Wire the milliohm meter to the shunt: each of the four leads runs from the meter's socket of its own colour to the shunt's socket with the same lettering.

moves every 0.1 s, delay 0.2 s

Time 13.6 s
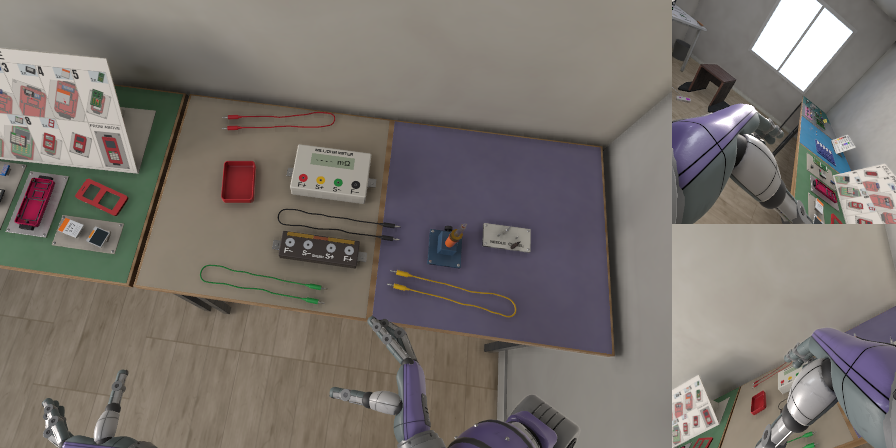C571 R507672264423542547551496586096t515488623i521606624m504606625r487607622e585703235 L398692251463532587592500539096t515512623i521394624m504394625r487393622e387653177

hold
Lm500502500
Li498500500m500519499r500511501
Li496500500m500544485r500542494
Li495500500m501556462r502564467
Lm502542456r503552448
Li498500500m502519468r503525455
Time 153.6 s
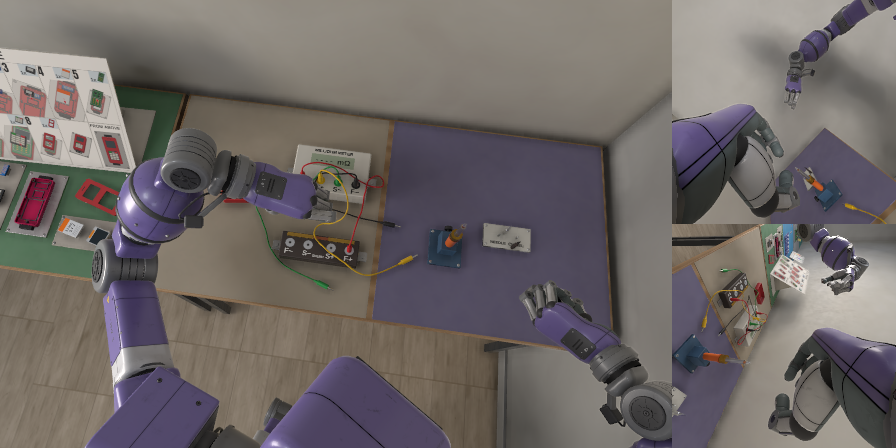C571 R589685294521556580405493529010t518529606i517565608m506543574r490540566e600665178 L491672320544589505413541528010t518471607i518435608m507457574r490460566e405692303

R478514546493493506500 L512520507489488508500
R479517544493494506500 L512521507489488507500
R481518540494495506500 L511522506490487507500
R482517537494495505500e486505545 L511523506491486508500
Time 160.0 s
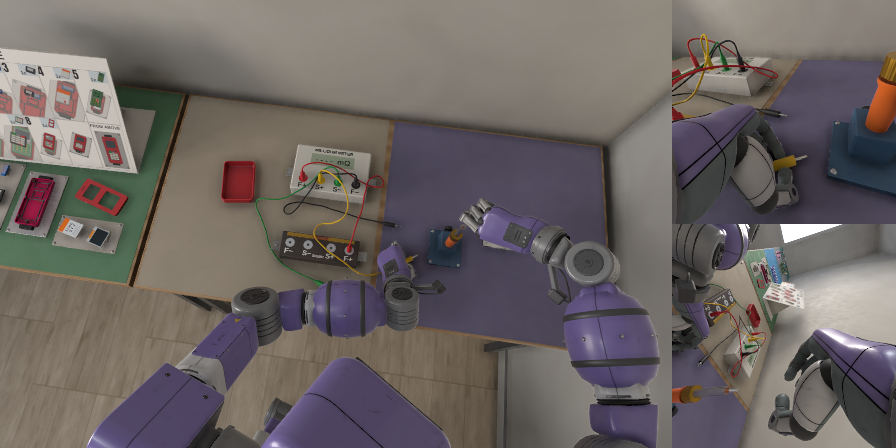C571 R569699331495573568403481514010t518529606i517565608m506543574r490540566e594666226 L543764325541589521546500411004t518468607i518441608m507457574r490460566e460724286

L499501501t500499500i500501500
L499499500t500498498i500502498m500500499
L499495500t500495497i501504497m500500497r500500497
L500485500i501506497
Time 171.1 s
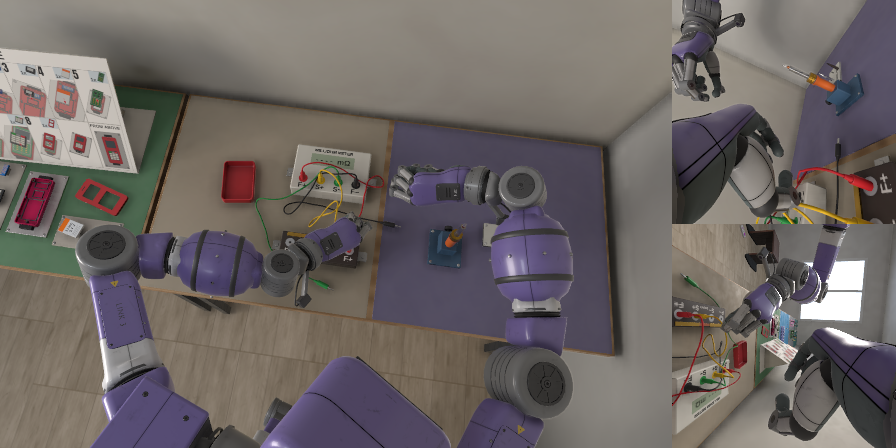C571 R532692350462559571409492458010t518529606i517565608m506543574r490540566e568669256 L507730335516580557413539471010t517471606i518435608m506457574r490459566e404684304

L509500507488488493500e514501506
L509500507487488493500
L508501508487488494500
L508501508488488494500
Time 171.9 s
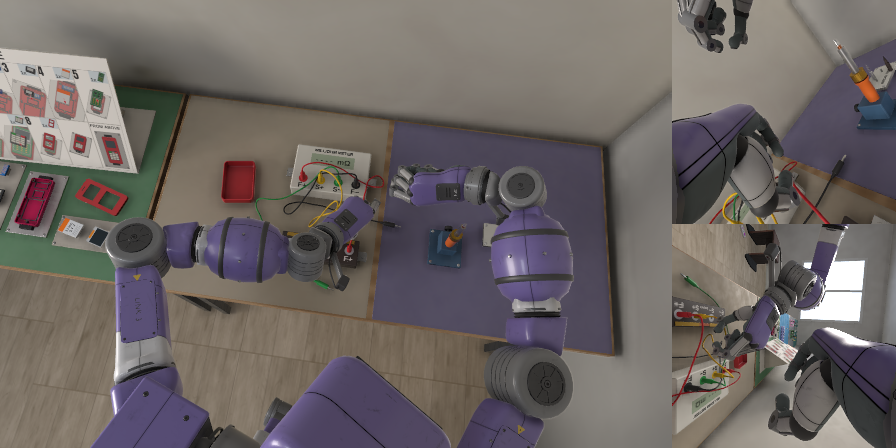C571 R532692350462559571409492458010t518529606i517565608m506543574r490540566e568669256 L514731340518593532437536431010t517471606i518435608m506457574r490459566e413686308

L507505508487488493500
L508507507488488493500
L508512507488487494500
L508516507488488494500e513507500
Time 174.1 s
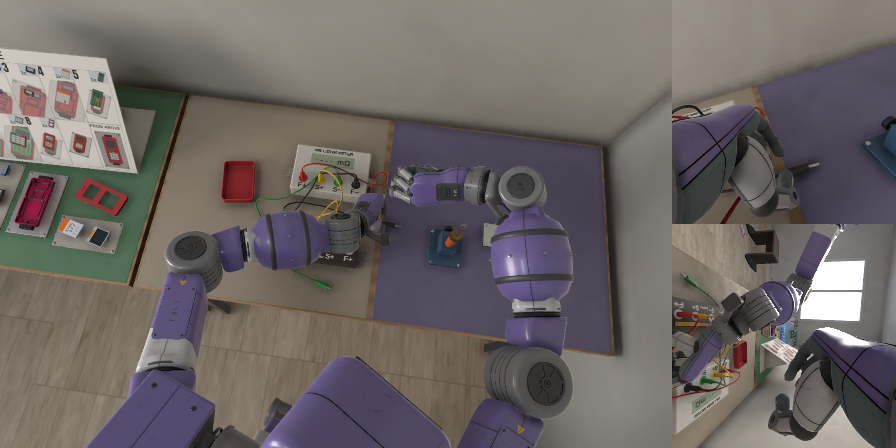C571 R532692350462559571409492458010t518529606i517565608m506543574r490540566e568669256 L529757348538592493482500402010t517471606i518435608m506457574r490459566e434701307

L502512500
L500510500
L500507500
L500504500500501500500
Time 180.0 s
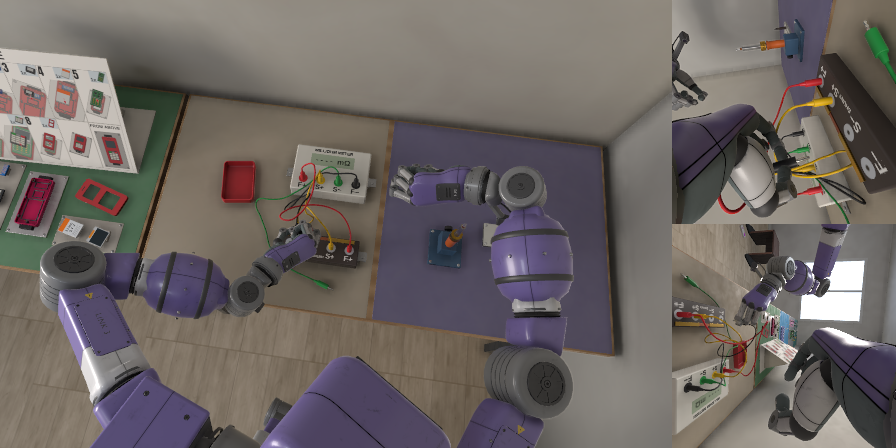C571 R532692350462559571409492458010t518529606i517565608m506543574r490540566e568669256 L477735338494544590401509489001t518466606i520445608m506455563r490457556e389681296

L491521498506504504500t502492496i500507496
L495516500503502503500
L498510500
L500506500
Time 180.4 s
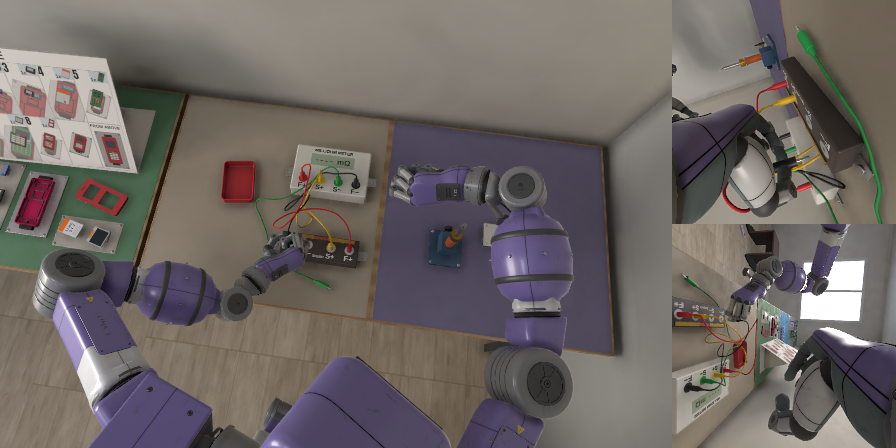C571 R532692350462559571409492458010t518529606i517565608m506543574r490540566e568669256 L472744337498533595400501498001t518466606i520445608m506455563r490457556e387683293

hold
hold
hold
L501500499498500499500
L502502499496500498500
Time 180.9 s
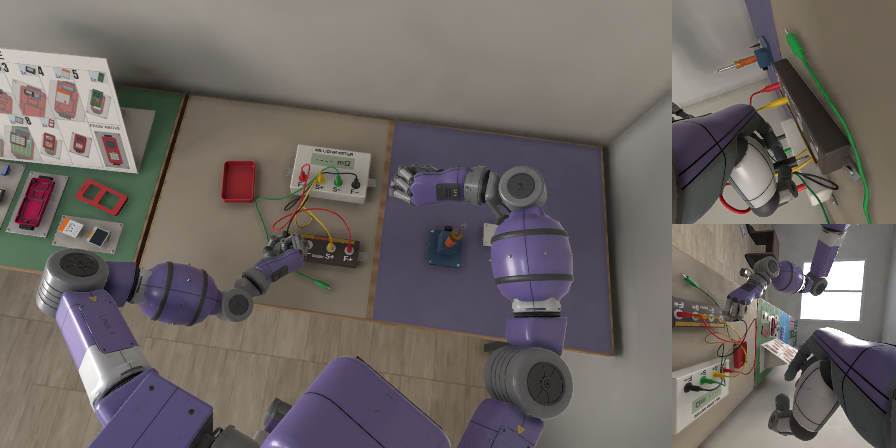C571 R532692350462559571409492458010t518529606i517565608m506543574r490540566e568669256 L472746337498533595400500498001t519466606i519445608m506455563r490457556e388685294

L501502499
L500503500
L500503500
L500503500
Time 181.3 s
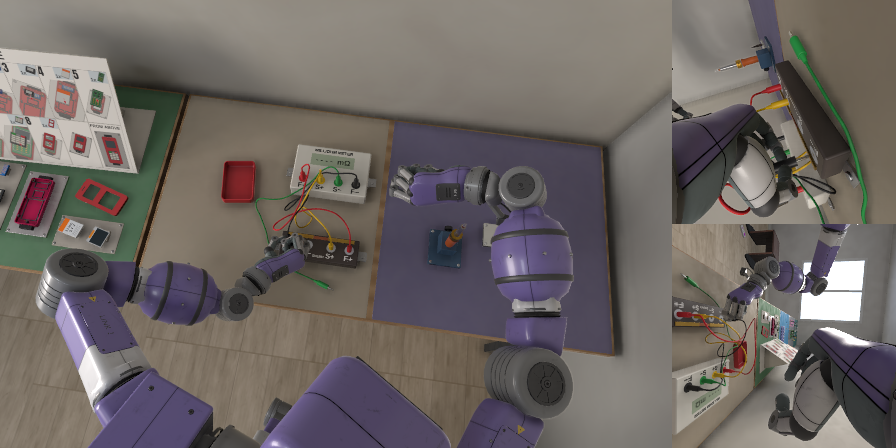C571 R532692350462559571409492458010t518529606i517565608m506543574r490540566e568669256 L472747336499536593400502498001t519466606i519445608m506455563r490457556e388685294

L500504500
L500505500
L500505500
L500504500
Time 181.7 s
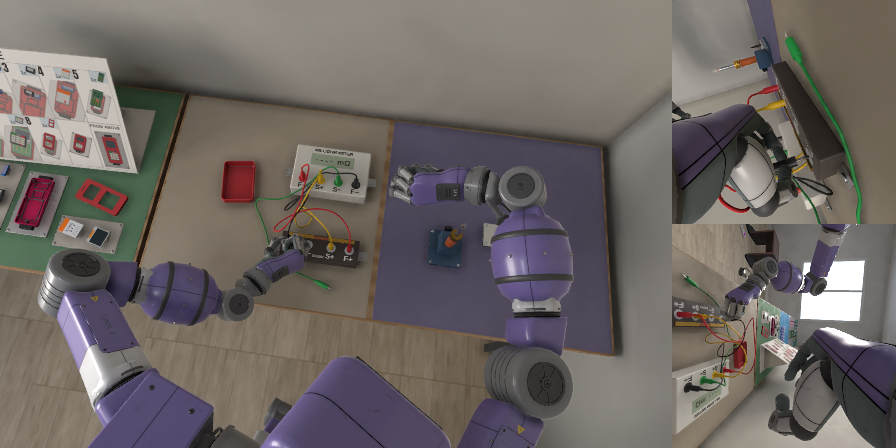C571 R532692350462559571409492458010t518529606i517565608m506543574r490540566e568669256 L472749337499536593400502498001t519466606i519445608m506455563r490457556e388685294

L500503500
hold
Lt501491496i501508496
Lt502489495i502509495
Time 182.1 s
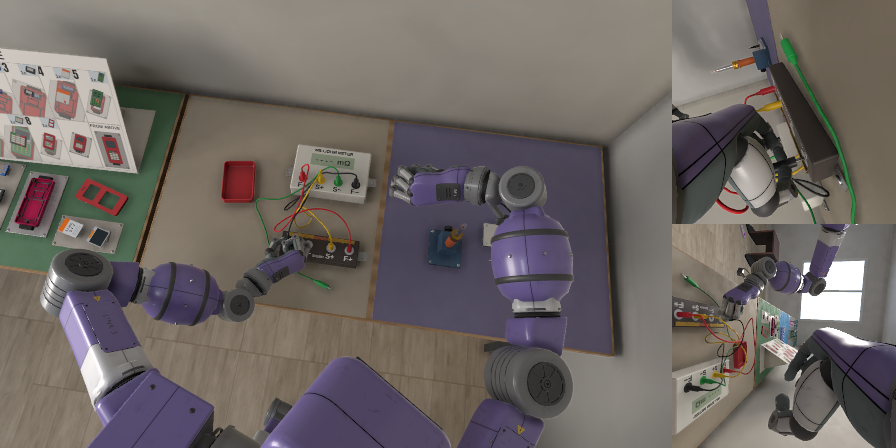C571 R532692349462559571409492458010t518529606i517565608m506543574r490540566e568669256 L472750337499536593400502498001t519466606i519445608m506455563r490457556e389686294

L500501500t502486493i502512493
L500503500t503483491i503515491
L499505499t502482489i502517488
L499506498t502483490i502516489
L499507499t502486492i503513492
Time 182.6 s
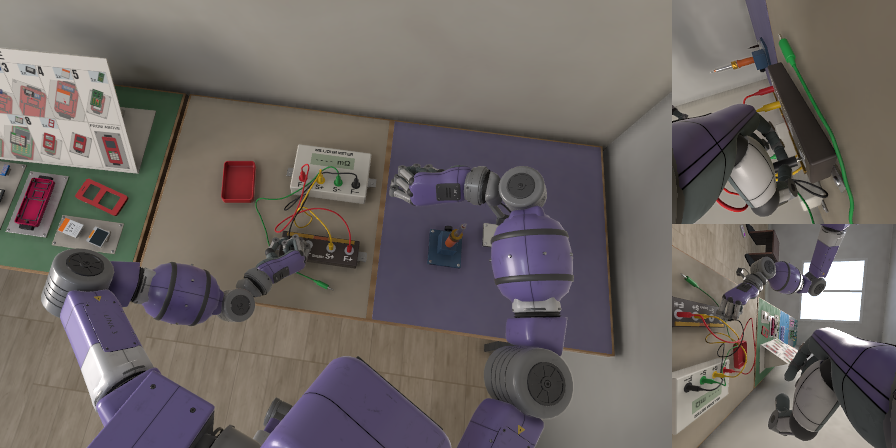C571 R532692350462559571409492458010t518529606i517565608m506543574r490540566e568669256 L472751336498536593400502498000t518465606i519445608m506455563r490457556e389686294

L499508499t502484490i503515490
L499508499t503482489i504516489
L499506499t503481489i504517488
hold
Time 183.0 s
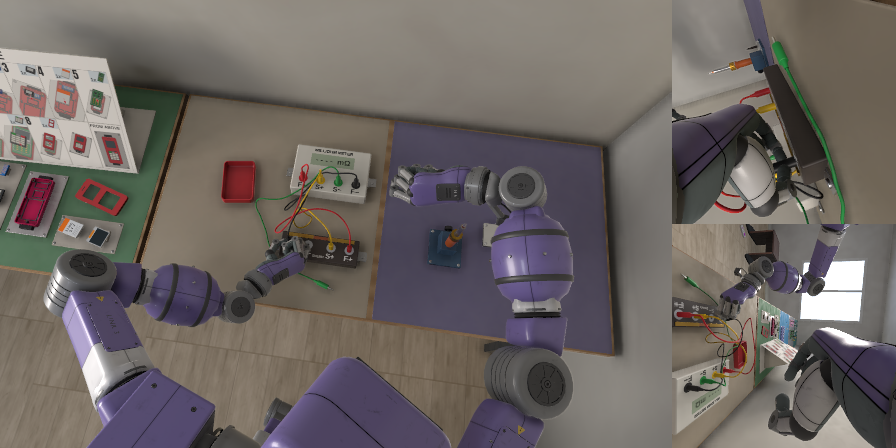C571 R533692349462559571409492458010t518529606i517565608m506543574r490540566e568669256 L472753336499536593400502498000t518465606i519445608m506455563r490457556e389687294

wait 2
L499503499t502490495i502510495
L499502500t501500500i500501500
Lt500501500i500499500
L499501500t500502500i500498500
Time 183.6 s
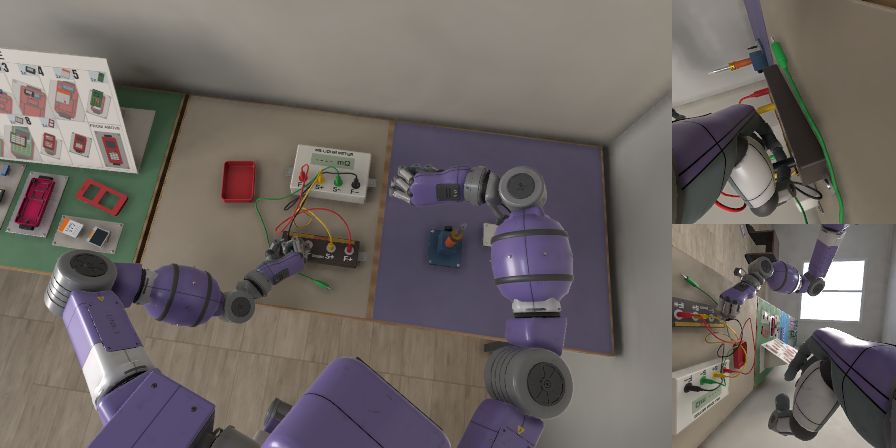C571 R532692349462559571409492458010t518529606i517565608m506543574r490540566e568669256 L472753336499536593400502498000t517465606i519444608m506455563r490457556e389688294

L499496501t500502500i500498499
L500490502t500504501i500498499
L500486502t500504501i499494499m500501504r500502504
L500487501t500502500i499494499m500502507r500503506
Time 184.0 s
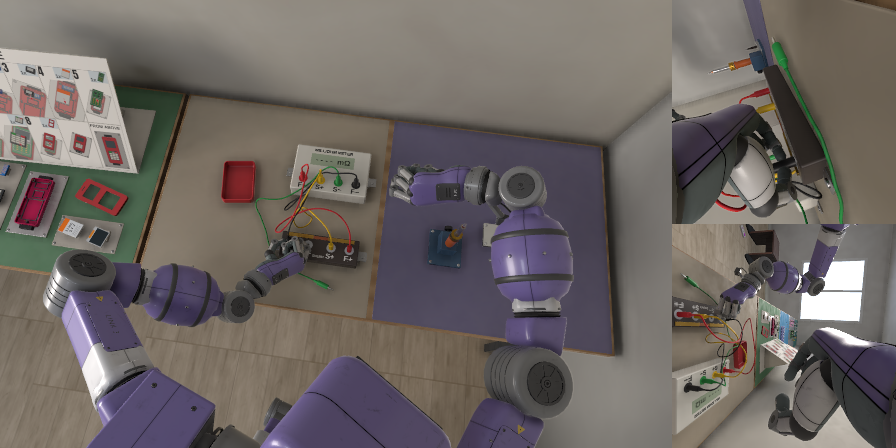C571 R532692350462559571409492458010t518529606i517565608m506543574r490540566e568669256 L471752336498536593400502498004t517467606i518441608m506455563r490457556e389687294

L500492501i499496500m500502507r500503507
Li500499500m500501507r500501506
hold
Li500501500m500499503r500500503
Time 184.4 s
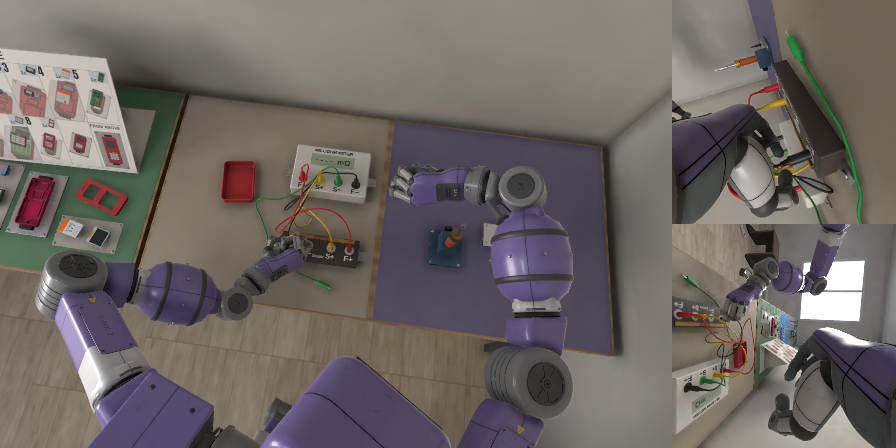C571 R532692350462559571409492458010t518529606i517565608m506543574r490540566e568669256 L472748337499536593400502498009t517470607i518436608m506457571r490460563e387685293

Lt500497500i500503500m500499502
Lt500495500i500505500
Lm500500501
Li501505500
Li501505500
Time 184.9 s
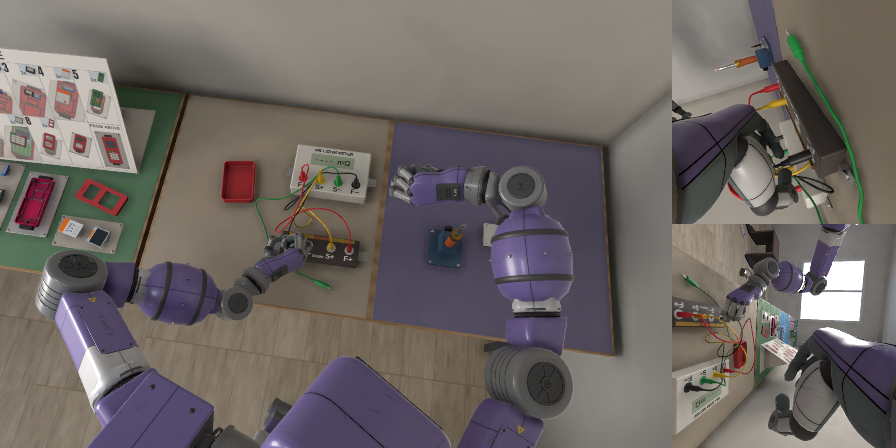C571 R532692350462559571409492458010t518529606i517565608m506543574r490540566e568669256 L472748337499536593400502498005t517468607i518438608m506456574r490460566e387685293

Lt500499500i501505500
Lt500498500i500505500
Lt500497500i500505500
Lt500497500i500500499
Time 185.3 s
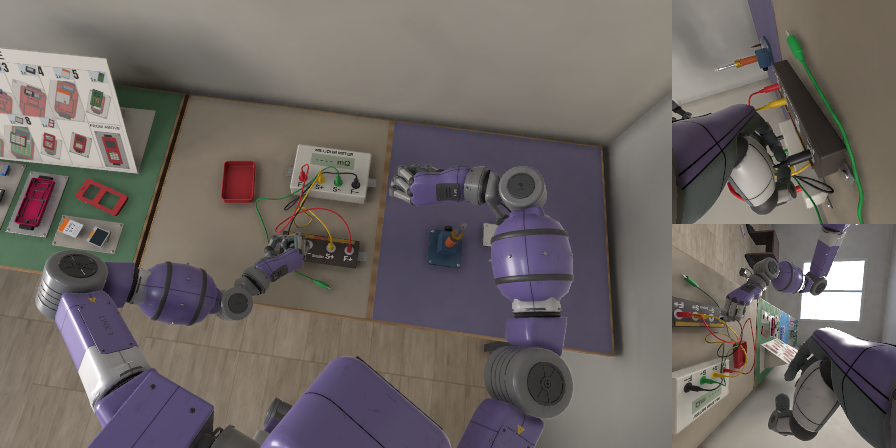C571 R532692350462559571409492458010t518529606i517565608m506543574r490540566e568669256 L472748337499536593400502498000t517465607i519444608m506456574r490460566e387685293

Lt501498498i501503498
Lt501493495i502509495m500500497r500499498
Lt502489493i503513493r500500497
Lt501488493i502513492m500500497
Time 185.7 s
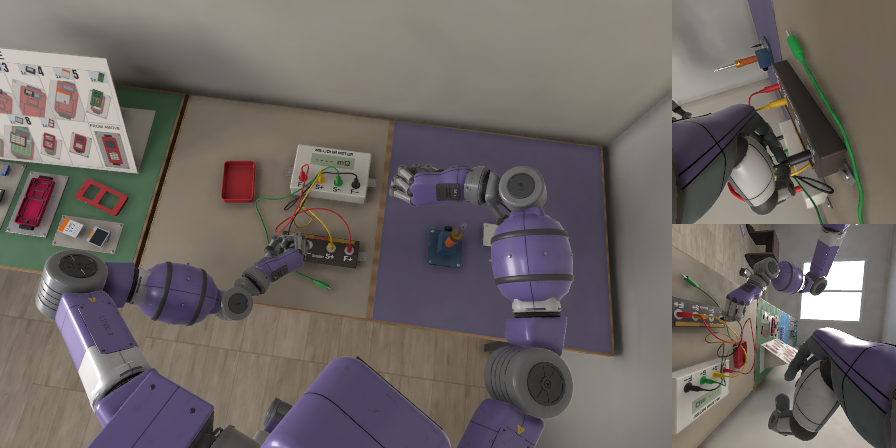C571 R532692350462559571409492458010t518529606i517565608m506543574r490540566e568669256 L472748337499536593400502498000t518463606i519445608m506456574r490460566e387685293

L499503499m500500497r500500497
L498506499m500500497r500500497e502500502
L498509499m500500497
L498511498i502512493m500500497r500499497
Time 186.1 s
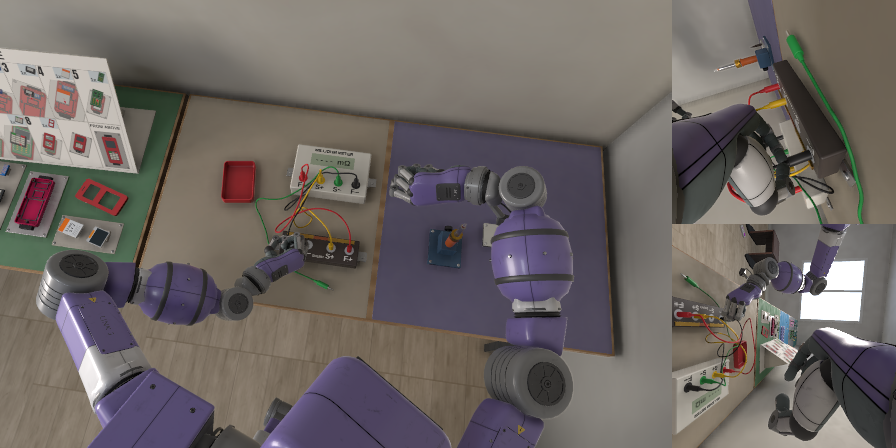C571 R533692349462559571409492458010t518529606i517565608m506543574r490540566e568669256 L472748337499536593400502498000t517462606i519447607m506456570r490460562e387685293

L497514498
L497516497m500500497r500499497
L500501501500500500500
Lm500500497r500499498
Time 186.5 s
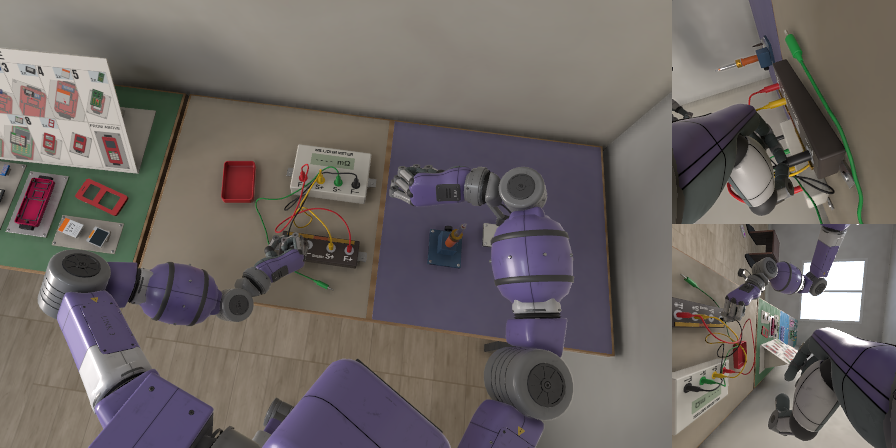C571 R532692349462559572409492458010t518529606i517565608m506543574r490540566e568669256 L472748337499534594400503498000t516462605i519447607m507456566r490459559e388685294

hold
hold
Lm500499499r500499499
hold
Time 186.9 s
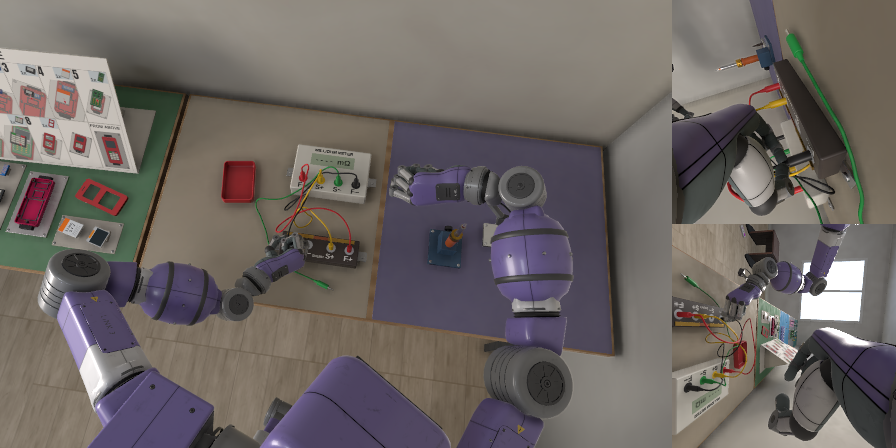C571 R532692349462559571409492458010t518529606i517565608m506543574r490540566e568669256 L472748337499534594400503498000t517462606i519448607m507456564r490458557e388685294

Lt502493496i501506495m500500502r500500501
Lt501502500i499496499m500501507r500502506
Lt501508501i499489500r500501507
L500501500t501509502i499488501r500501505
L500499497t501508502i499490501m500500502r500501505
L500496493t500503500i499496500m500500505
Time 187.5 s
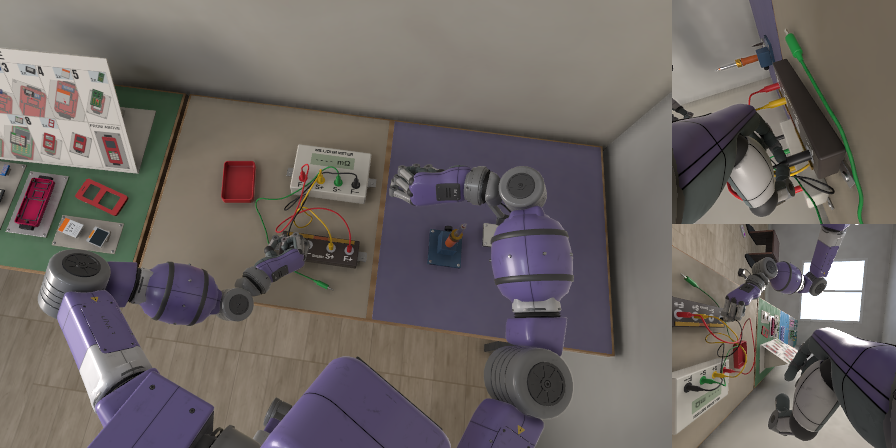C571 R532692350462559571409492458010t518529606i517565608m506543574r490540566e568669256 L472748337499534594400503498003t517467606i518441607m507457569r490458562e388686294

L500491488499499499500
L501486485498498497500t500499499i500501500
L502478486496497494500
L503471489493496492500
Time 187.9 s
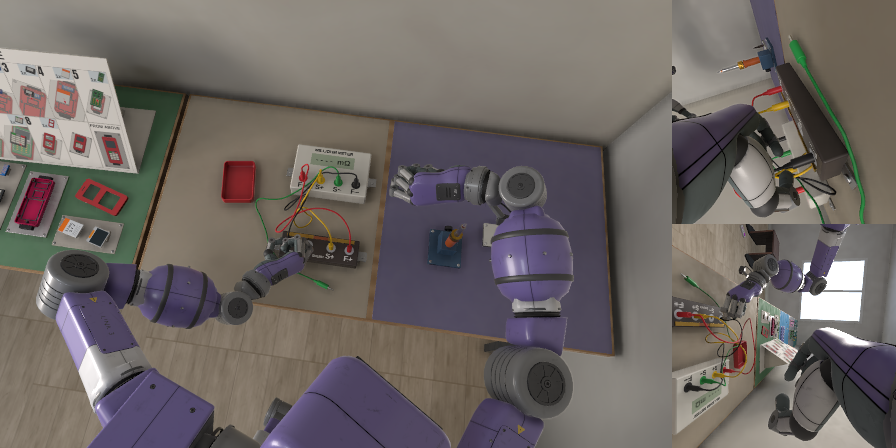C571 R532692350462559571409492458010t518529606i517565608m506543574r490540566e568669256 L472746334499535594400503497011t518472607i517434607m507457573r490460566e387685293

L504473492491494489500
L504479494491493487500
L504488495490492487500
L504496495489492487500e504499504
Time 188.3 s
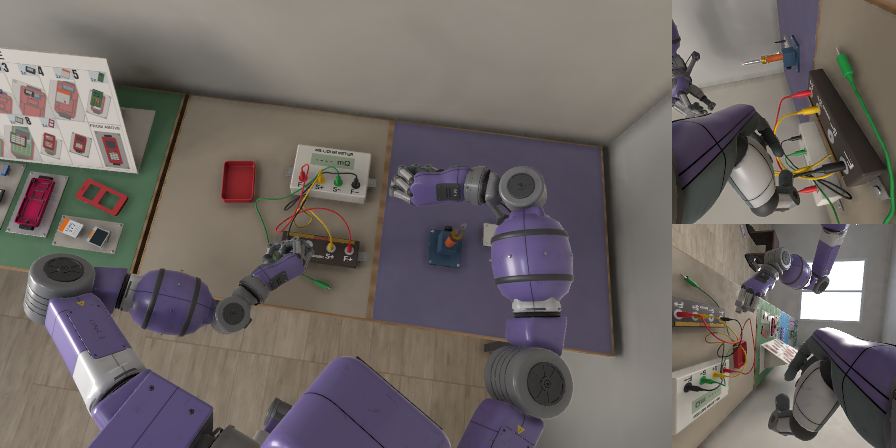C571 R532692349462559571409492458010t518529606i517565608m506543574r490540566e568669256 L473736329497544590402515490010t518471606i518435608m507457574r490460566e384682291

L504502495489492487500
L504503496490493487500
L504504495489493487500
L504504495489492487500
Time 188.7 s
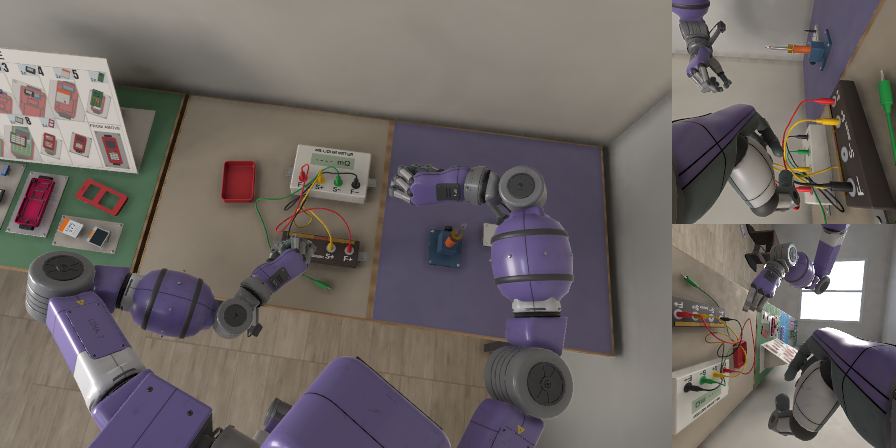C571 R532692350462559571409492458010t518529606i517565608m506543574r490540566e568669256 L475734327497558582408531475010t518471606i518435608m507457574r490460566e385682292

L503504495489492487500
L503504496489493487500
L503504496489493488500
L503504495489492488500
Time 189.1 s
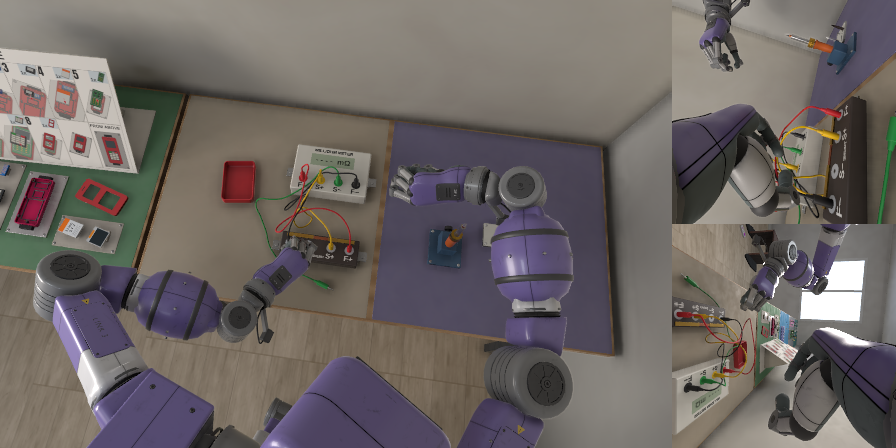C571 R533692350462559571409492458010t518529606i517565608m506543574r490540566e568669256 L477736324502572570421544457010t518471606i518435608m507457574r490460566e386684292

L504504495488492488500
L504504495488493488500e503500503
L503504496488493488500
L503504496488492488500
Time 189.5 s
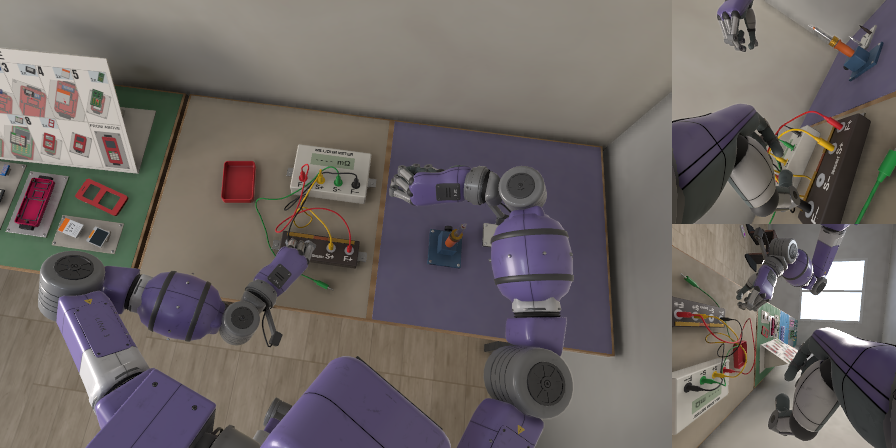C571 R532692350462559571409492458010t518529606i517565608m506543574r490540566e568669256 L478738321509582557435548441010t518471606i518435608m507457574r490460566e387685293

L503504495488492488500
L503505495488493488500
L502505496488493488500
L502505496488492489500
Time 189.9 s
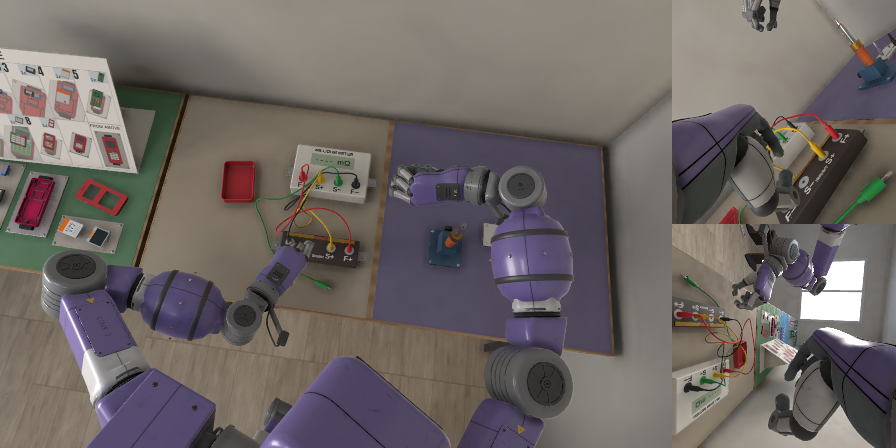C571 R532692350462559571409492458010t518529606i517565608m506543574r490540566e568669256 L480740319518588545449547428010t518471606i518435608m507457574r490460566e388686293

L503504495488492489500
L503505496488493489500
L503508496487493489500
L502511496488493489500
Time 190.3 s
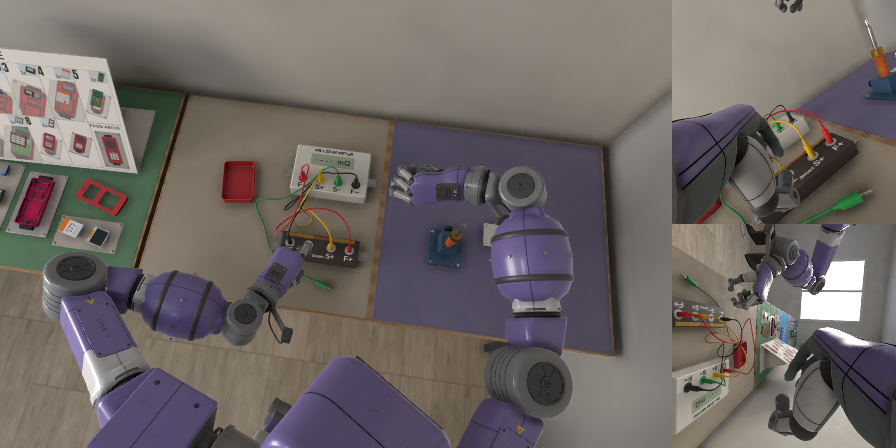C571 R532692350462559571409492458010t518529606i517565608m506543574r490540566e568669256 L481742317529590532466541415010t518471606i518435608m507457574r490460566e388687293

L503514495489493489500e502503500
L502516496489493491500
L502514497491495493500
L501511498494497495500
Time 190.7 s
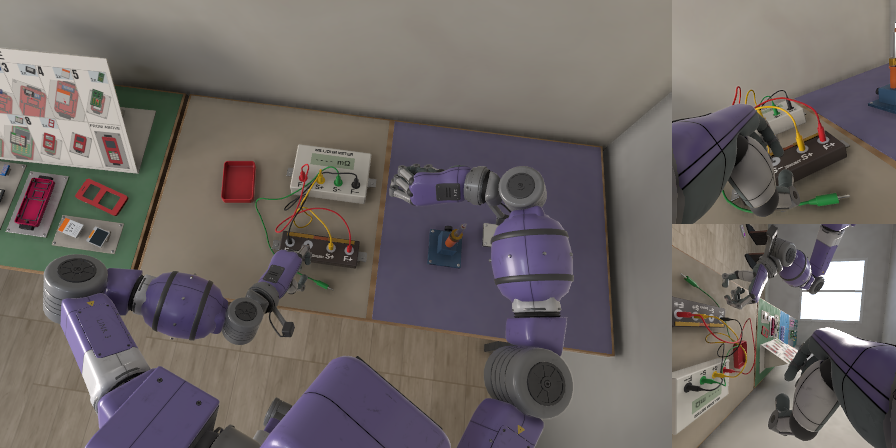C571 R532692350462559571409492458010t518529606i517565608m506543574r490540566e568669256 L483747314541589519481529406010t518471606i518435608m507457574r490460566e387688292

L500505499
L500501500
L500500500500500500500
hold
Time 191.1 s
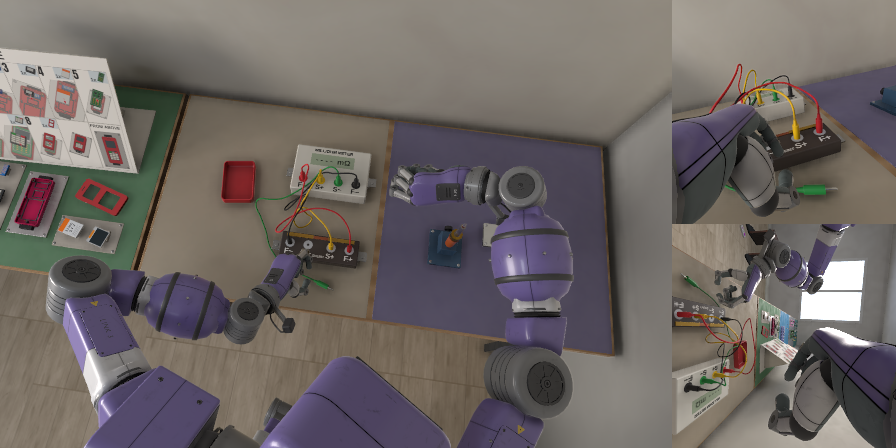C571 R532692350462559571409492458010t518529606i517565608m506543574r490540566e568669256 L484751313547587513488521403010t518471606i518435608m507457574r490460566e388690292

L500501500
L503504498
L508507496
L512512494
L515516492
L513517493
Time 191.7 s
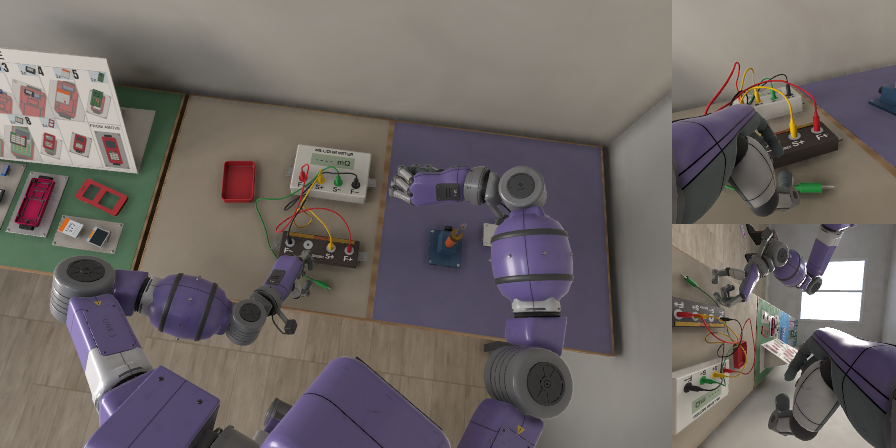C571 R532692350462559571409492458010t518529606i517565608m506543574r490540566e568669256 L485753312547587513488521403010t518471606i518435608m507457574r490460566e390691293

L510516495
L506514497
L502513499e506505502
L500510500
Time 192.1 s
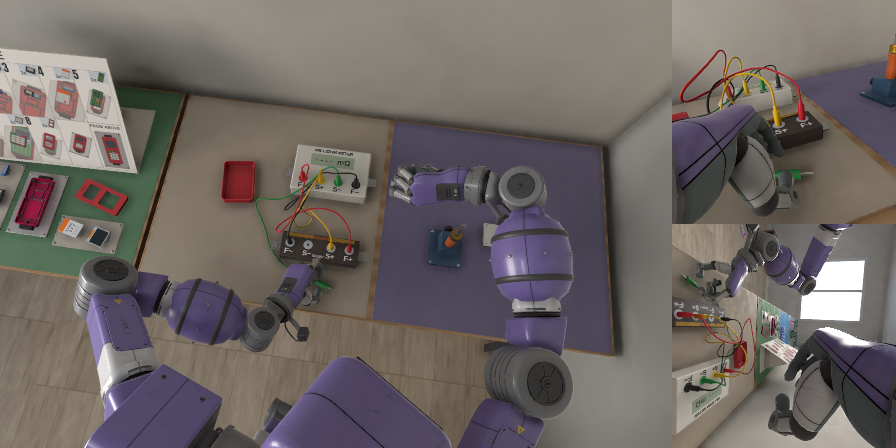C571 R532692350462559571409492458010t518529606i517565608m506543574r490540566e568669256 L491760310547587513488521403010t518471606i518435608m507457574r490460566e396699294

L500506501
hold
L500505500t499500500
hold
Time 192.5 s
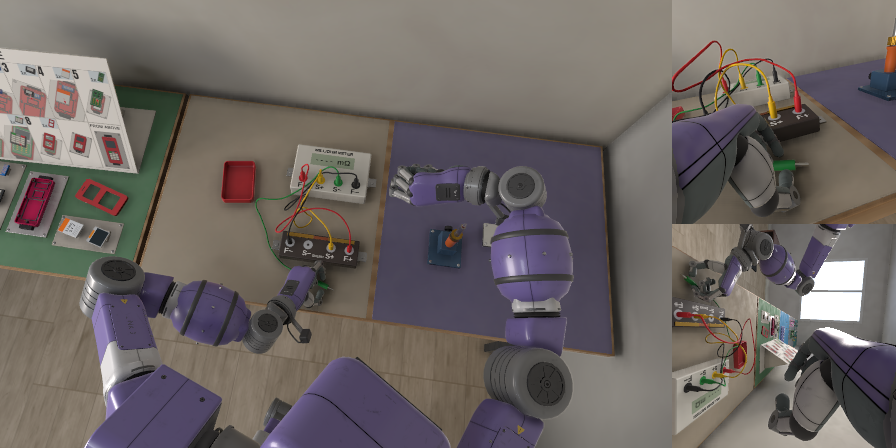C571 R532692349462559571409492458010t518529606i517565608m506543574r490540566e568669256 L491763309548587513488521403010t518471606i518435608m507457574r490460566e397700294

Lt498500501
Lt499498501i500503500
Lt499495500i500505500
Lt499495500
Li501505500
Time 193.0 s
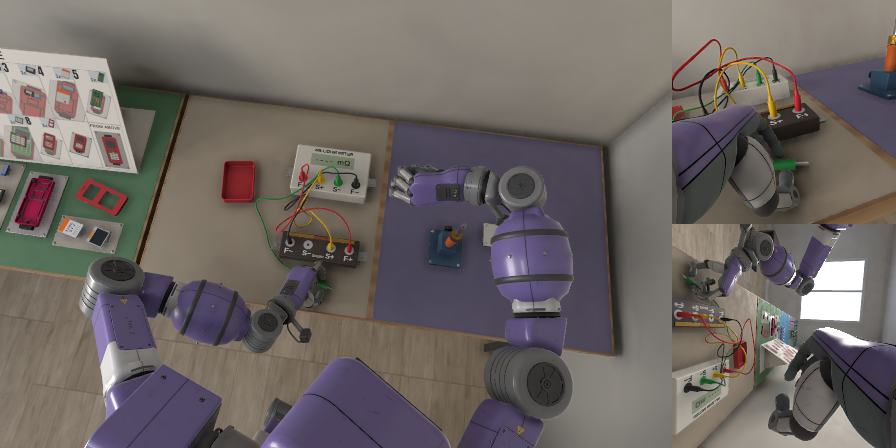C571 R532692349462559571409492458010t518529606i517565608m506543574r490540566e568669256 L491763309547587512488520403009t518470606i518436608m507457574r490460566e397700295

Li501505500
Li501505500
Lt499496500i500505500
Lt499498500i500501500
